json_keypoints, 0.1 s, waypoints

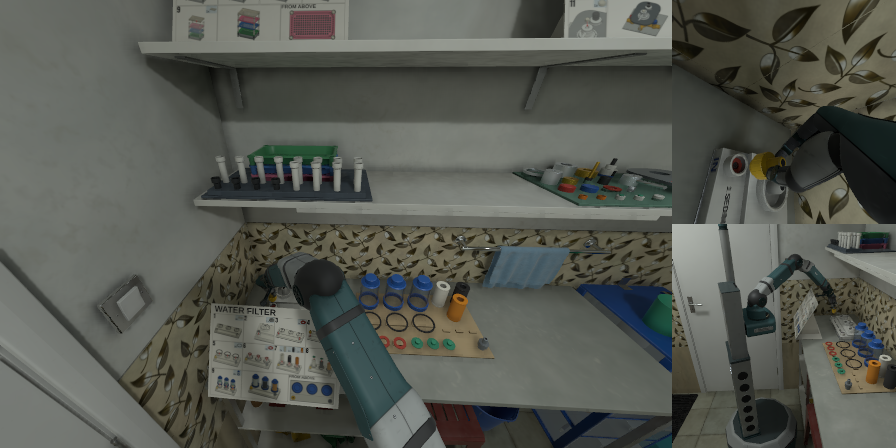R 737 230 129, 21 -21 -96, 77 64 3, 4, tips 15 34 125, 16 60 126, 7 45 62. Base. Camera 27 149 847, 83 -23 -50, -27 -96 0
{"arm": {"points": [712.3, 255.1, 243.6, 728.3, 222.3, 128.7, 746.7, 237.5, 129.4], "thumb": [15.2, 33.6, 124.5], "index": [15.5, 59.7, 125.8], "middle": [6.9, 45.3, 62.5]}, "base": [0.0, 0.0, 0.000]}

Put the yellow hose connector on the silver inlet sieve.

{"arm": {"points": [712.2, 262.4, 232.4, 729.7, 231.2, 117.4, 745.3, 243.8, 118.1], "thumb": [16.1, 41.8, 122.4], "index": [16.7, 52.5, 123.0], "middle": [6.9, 45.3, 62.4]}, "base": [0.1, 0.0, 0.000]}
